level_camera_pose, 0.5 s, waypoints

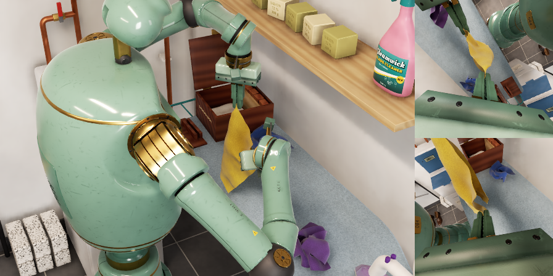R 119 960 1242, -11 67 73, 99 -1 16, 2. L 73 845 1354, 1 100 -1, -94 1 35, 2. Base. Camera 2016, -1 58 82, 100 1 0
R530740561489567573599499516002 L518711589501600499406501535002 B500500500

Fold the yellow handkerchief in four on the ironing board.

R530734556484584552596500529000 L516715589500600499400500503000
